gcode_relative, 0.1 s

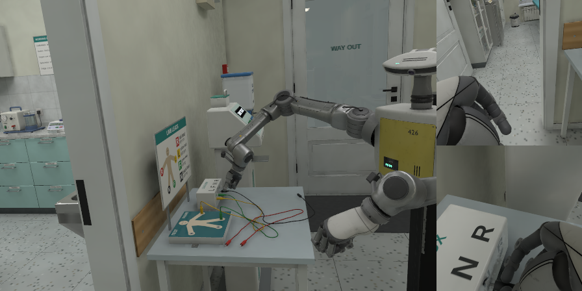R 543 -660 43, 56 1 -83, -49 -80 -34, 0, tips 18 42 122, 24 62 124, 7 49 68, -11 47 60. L 600 205 186, -9 -42 -90, -97 22 0, 10, tips 17 -32 123, 18 -70 124, 7 -47 80, -11 -43 71. Base. Camera 1110 830 652, -34 -91 -23, -93 37 -8

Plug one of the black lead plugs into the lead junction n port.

T1 G91 G1 X1.8 Y-0.6 Z0.2
T1 M100 (thumb) 0.5 1.1 -1.0
T1 M100 (index) 0.0 -1.1 -1.4
T2 G91 G1 X0.0 Y0.0 Z0.0 A0.0 B0.0 C0.0 S10.0
